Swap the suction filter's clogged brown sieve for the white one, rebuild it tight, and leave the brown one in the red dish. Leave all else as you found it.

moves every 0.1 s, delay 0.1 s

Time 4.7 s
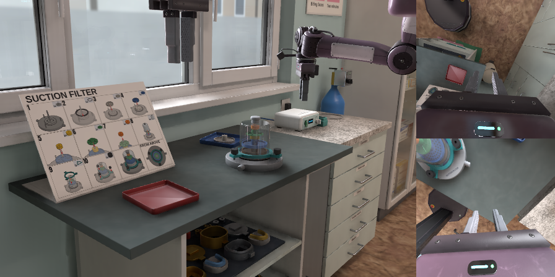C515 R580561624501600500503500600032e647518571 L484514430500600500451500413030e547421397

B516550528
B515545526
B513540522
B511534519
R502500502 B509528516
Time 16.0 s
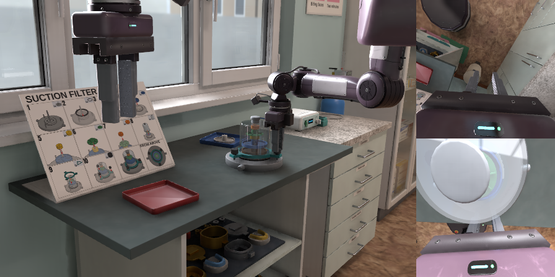C515 R555595580500600500555500583023e609537521 L469528385500600500463500407030e534435358

R500500500500500500509
hold
hold
hold
hold
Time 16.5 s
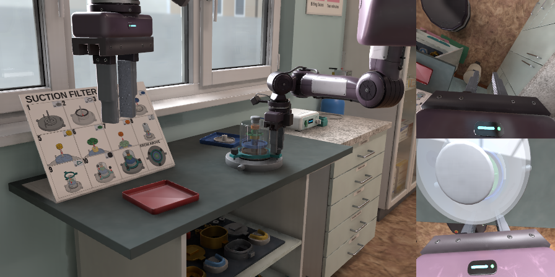C515 R555595580501600500555499584038e609537521 L469529385500600500463500407030e534435358

R502499501500505500500
R503495501500524500500
R504492499500544500500
R504493498500552500500
R503496499500553500500
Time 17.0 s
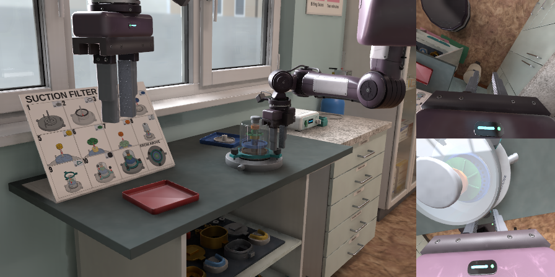C515 R556593580501600500587499550032e610536516 L469529385500600500463500407030e534435358

R502499500500554500500
R502500501500554500500
R501500501501553500500
R501500501501553500500
R501499500500553500500
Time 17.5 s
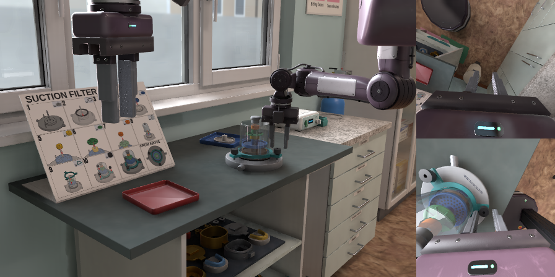C515 R556592580500600500591500459032e614536514 L469529385500600500463500407030e534435358

R501499500500553500500
R501500500500554500500
R502500501500554500500
R501500501500553500500
R501500501500553500500
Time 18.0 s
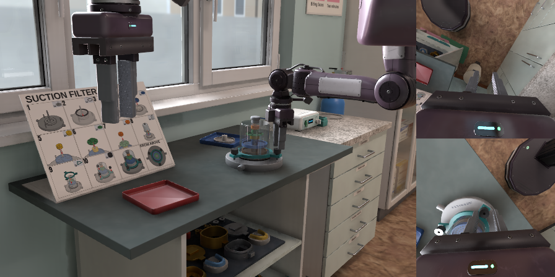C515 R556592580500600500510500401032e618536514 L469529385500600500463500407030e534435358

R501500501500554500500
R501500500500554500500
R501500500500553500500
R502500501500553500500
R501500501500554500500
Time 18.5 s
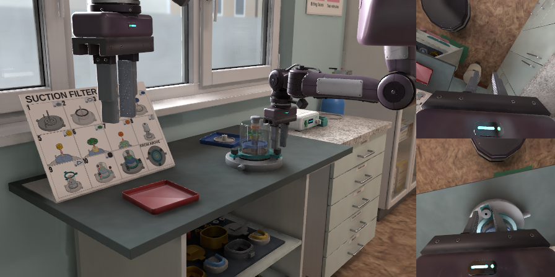C515 R556592580500600500419500441032e620536516 L469529385500600500463500407030e534435358

R501500500500554499500
R501499500500553500500
R501499501500553500500
R501500501500554500500e494500515
R501500500500554500500
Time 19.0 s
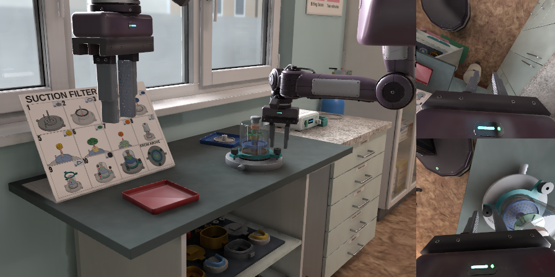C515 R556592580500600500409500541032e620536521 L469529385500600500463500407030e534435358

R501500500500553500500
R501500501500553500500
R500500501500554500500e495500507
R499502502500554500500e495500501
R499505502500553500500e491501496
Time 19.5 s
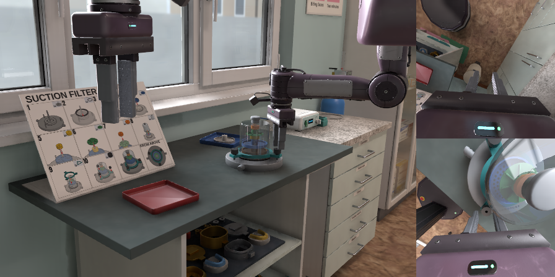C515 R556592580500600500500500600032e617536527 L469529385500600500463500407030e534435358

R499508501500550500500e489501494
R500506500500531500500
R501501501500510500500
hold
R501500500
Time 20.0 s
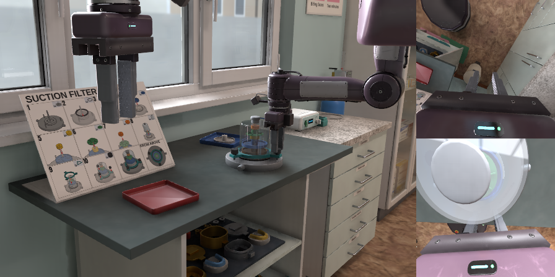C515 R555595580501600500556500583032e614536526 L469529385500600500463500407030e534435358

R501500500500500501480
hold
hold
hold
hold
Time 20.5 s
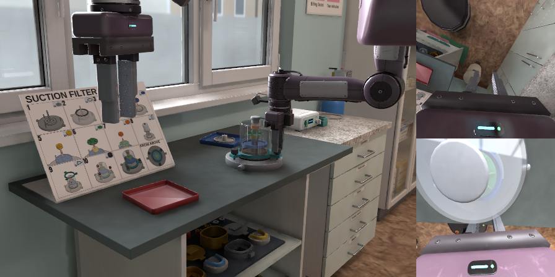C515 R555595580500600500556500583024e613536525 L469529385500600500463500407030e534435358

hold
R501500500500496500500
R501500500500478500500
R501500500500459500500
R501500500500451500500
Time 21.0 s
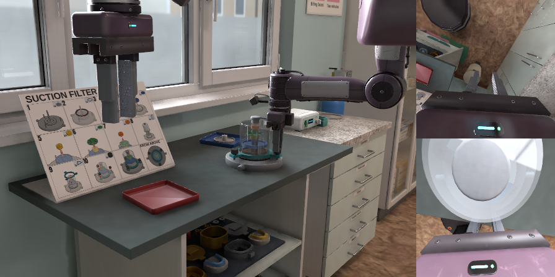C515 R555595580500600500526500597023e615536523 L469529385500600500463500407030e534435358

R501500501500449500500
R501500501500449500500
R501500501500450500500
R501500501500450500500
R501500501500450500500
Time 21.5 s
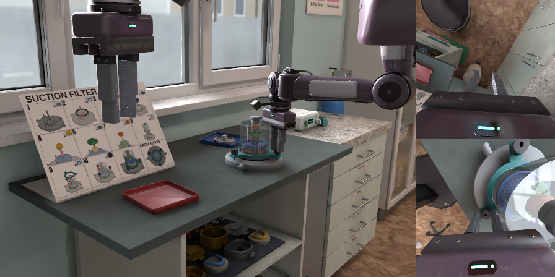C515 R555595580500600500434500575023e618536519 L469529385500600500463500407030e534435358

R501500501500450500500
R501500501500450500500
R500500501500449500500
R500500501500449500500
R500500501500450500500
